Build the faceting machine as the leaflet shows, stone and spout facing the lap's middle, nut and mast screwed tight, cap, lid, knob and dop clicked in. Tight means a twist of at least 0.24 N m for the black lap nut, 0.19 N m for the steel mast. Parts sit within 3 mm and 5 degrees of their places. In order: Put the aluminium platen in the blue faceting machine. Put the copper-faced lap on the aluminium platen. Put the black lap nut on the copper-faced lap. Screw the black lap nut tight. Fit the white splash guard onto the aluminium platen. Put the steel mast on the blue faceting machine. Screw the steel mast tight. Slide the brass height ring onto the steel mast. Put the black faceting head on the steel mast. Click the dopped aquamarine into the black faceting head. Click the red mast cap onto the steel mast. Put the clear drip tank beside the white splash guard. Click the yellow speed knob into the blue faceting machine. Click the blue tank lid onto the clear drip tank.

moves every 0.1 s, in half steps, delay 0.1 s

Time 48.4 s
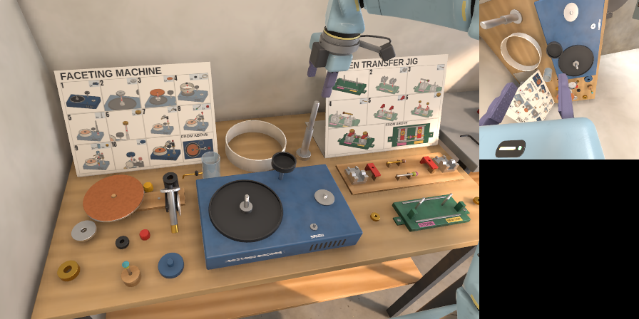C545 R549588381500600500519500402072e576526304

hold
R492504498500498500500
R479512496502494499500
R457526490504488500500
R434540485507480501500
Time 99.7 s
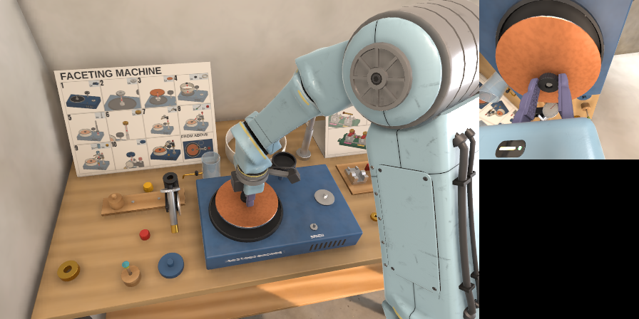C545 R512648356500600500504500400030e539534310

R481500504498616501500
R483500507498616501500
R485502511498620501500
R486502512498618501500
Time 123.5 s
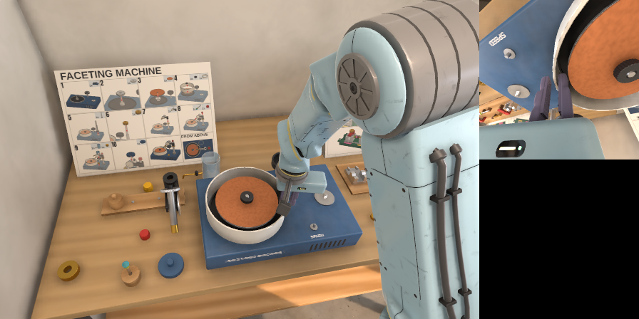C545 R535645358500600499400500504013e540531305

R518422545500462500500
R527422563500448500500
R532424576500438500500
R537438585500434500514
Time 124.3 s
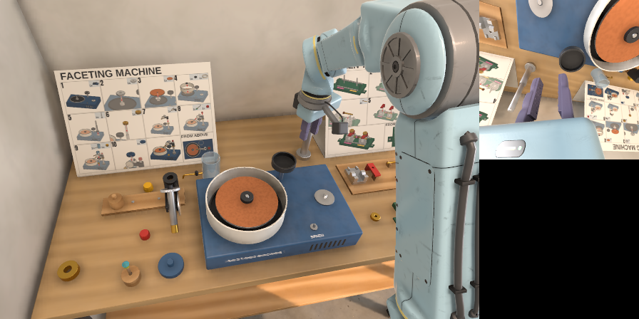C545 R548619390500600499429500429027e551535318

R548492609503432501500
R546494605501434502500
R540496595500442500500
R531496575502454499500
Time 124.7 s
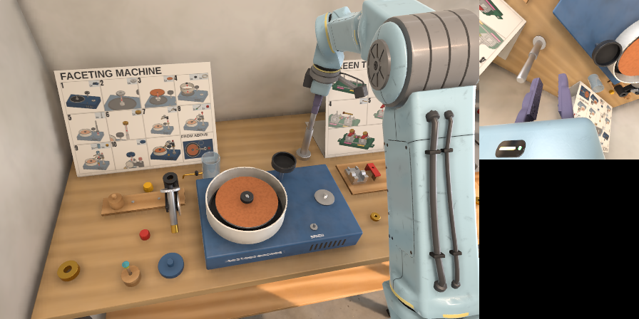C545 R558617412500600500471500404027e557546336

R519498546503470501500
R510498522503484501500
R504500511500492500500
R499500507
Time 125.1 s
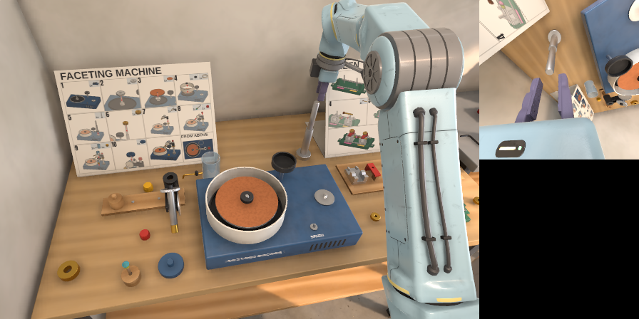C545 R561617422500600500491500400027e560551341

hold
R500500500
hold
hold
R500506500
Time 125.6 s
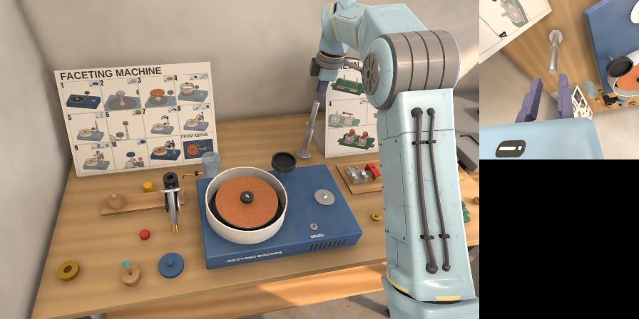C545 R561617422500600500492500400027e560552342

R500516500
R498528501
R499536503
R499540503
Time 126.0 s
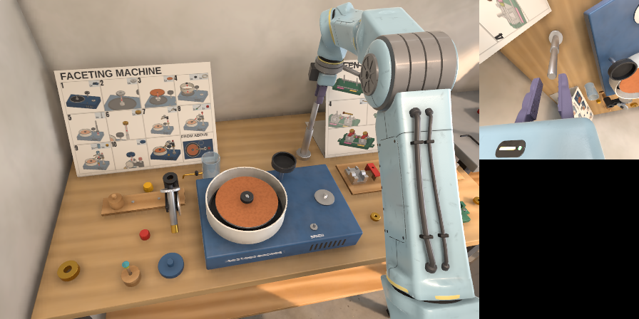C545 R561622422500600500492500400027e560553343

R499542503
R499536503
R499528503
R500516504
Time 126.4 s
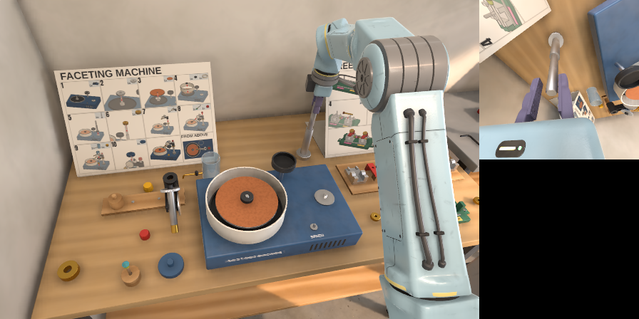C545 R561630423500600500492500400027e560555345

R499508503500500500481
hold
hold
hold
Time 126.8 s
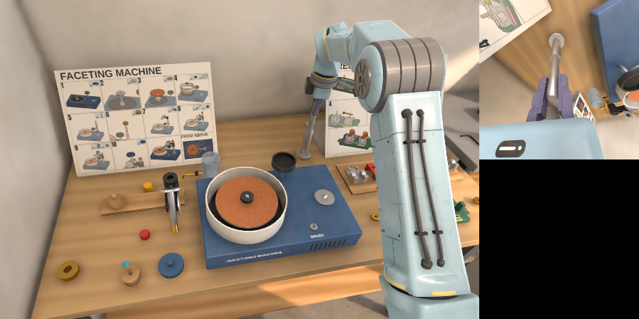C545 R561631423500600500492500400015e560556345

hold
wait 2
R500494500
R500486500
R502470495501498502500
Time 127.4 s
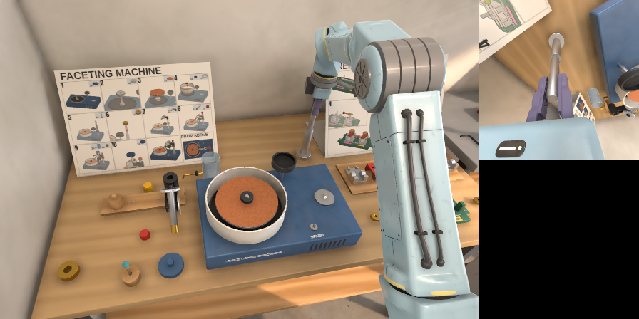C545 R561630423500600499492499400015e560556345

R502454487503496501500
R503438469502492499500
R503432448502486499500
R505434424503480501500
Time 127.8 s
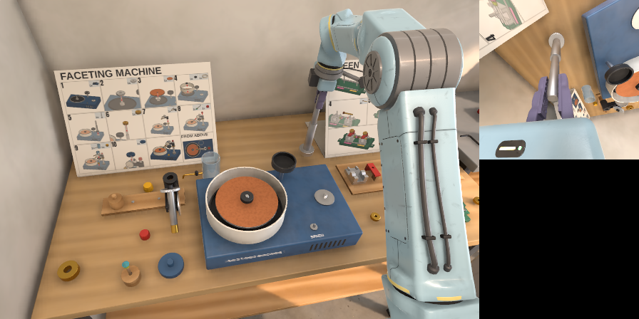C545 R561619417500600500498500400015e561547338

R507438406500474500500
R506448393500472500500
R504458390500470500500
R506464384500470500500
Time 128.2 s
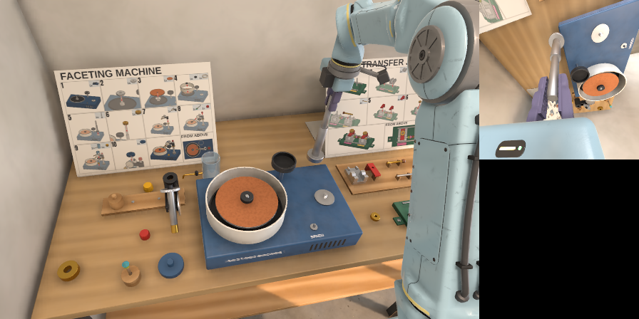C545 R563609395500600500519500402015e563533317

R507470383500468500500
R507480395500472500500
R505488412500476500500
R503498436503482501500
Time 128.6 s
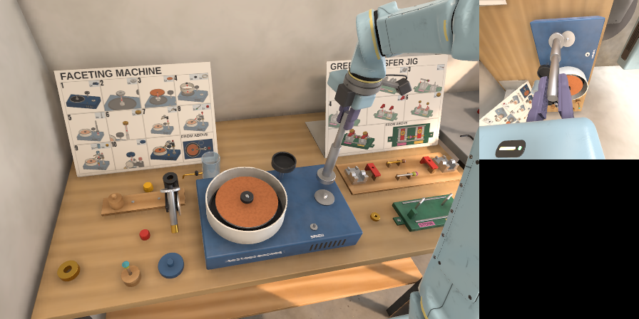C545 R564605372501600500539500408015e566524296

R502504462501490502500
R501508486
R501506497
R500502500
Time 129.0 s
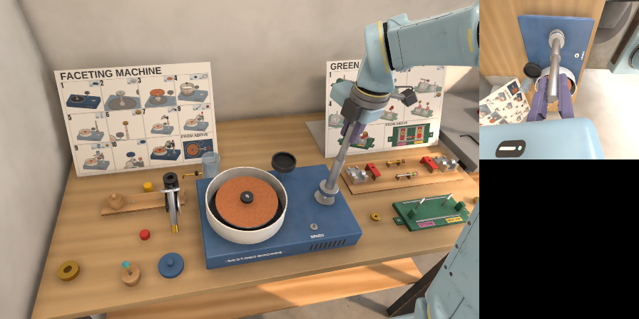C545 R564607367500600501543501410015e566523292

hold
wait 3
R499500498
R499502498
R497504499
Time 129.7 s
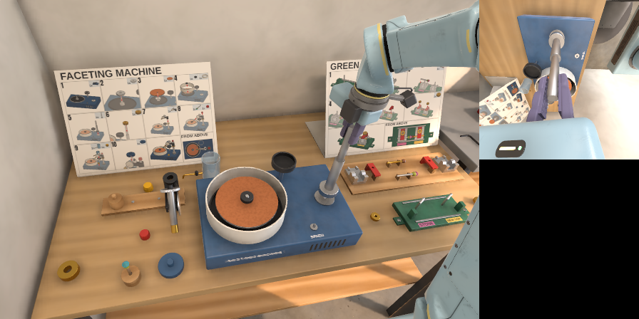C545 R564608367500600501543501410015e566523292

R497506502
R498508501
R499508498
R499508498
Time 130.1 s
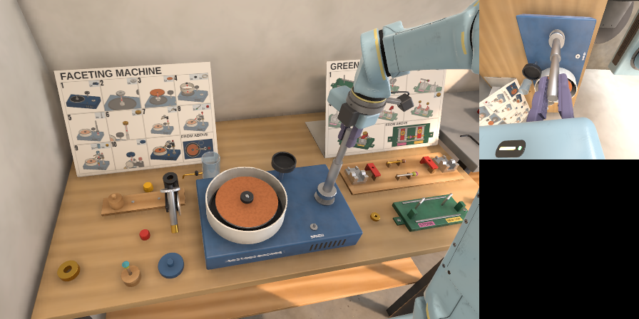C545 R564610367500600501543501410015e566523293

R500508500
R500506500
R500502500
hold
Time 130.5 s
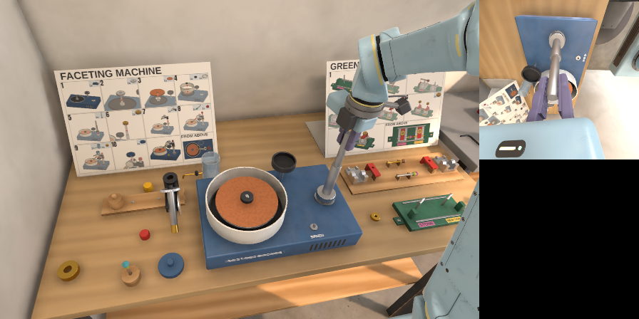C545 R564612367500600500543500410015e566524294

hold
R498502497501528502500
R495502496501558502500
R494502497501580502500
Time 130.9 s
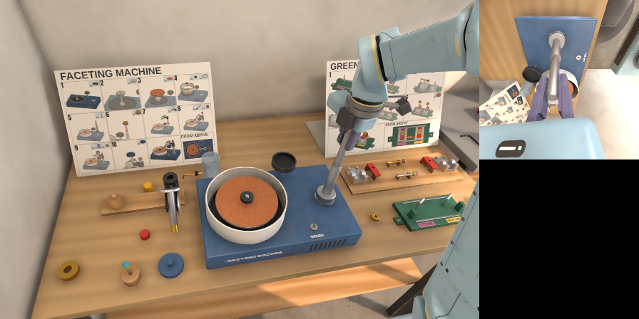C545 R564612367500600500530500405015e566524294

R492502498501594502500
R492502498501598502500
R493502499501600502500
R491502500501602502500
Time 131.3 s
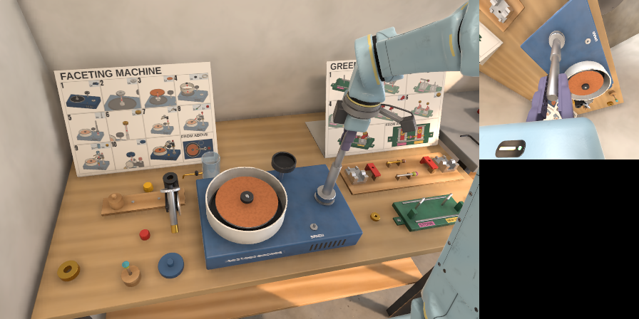C545 R562612367501600500463500407015e564524294

R492502502501602502500
R494502501501600502500
R495502503501600502500e500502504
R495502503501602502500
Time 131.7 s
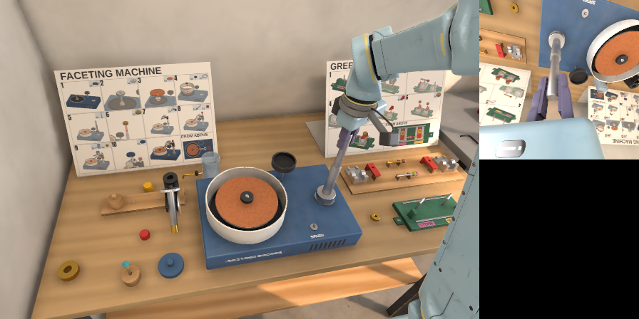C545 R561612368500600500409500457015e563524295

R498502504501602502500
R498502504501604502500
R499502503501604502500
R500502504501606502500
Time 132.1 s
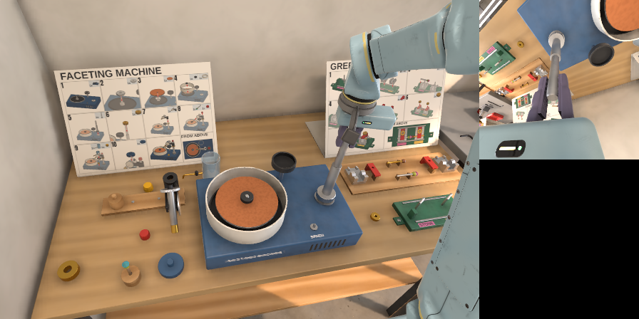C545 R561612370500600500405500532015e561525297

R502502503501604502500
R503502501501606502500
R503502501501606502500
R504502500501608502500
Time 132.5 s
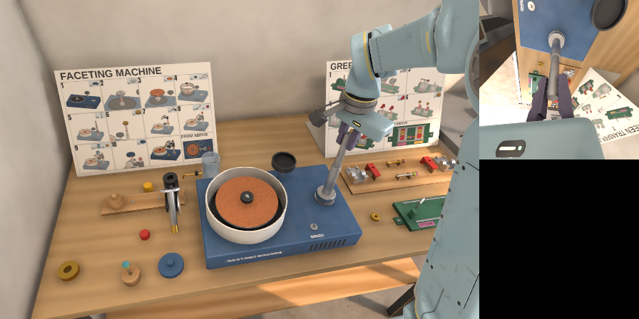C545 R563612371501600500455500589015e558525298

R503502498501610502500
R505502497501610502500
R504502495501608502500
R503502494501610502500
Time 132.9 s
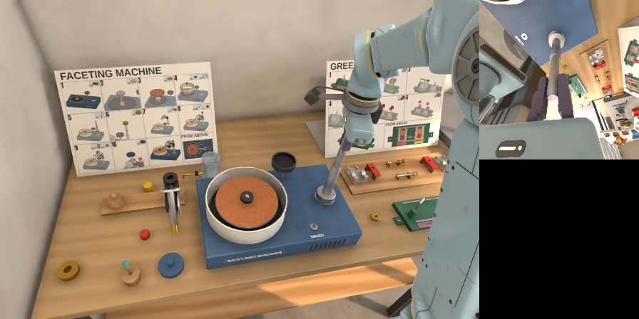C545 R564612371501600500534500594015e556525298

R503502494501610502500e494500497
R502502492501610502500
R500502491501610502500
R500502491501596502500
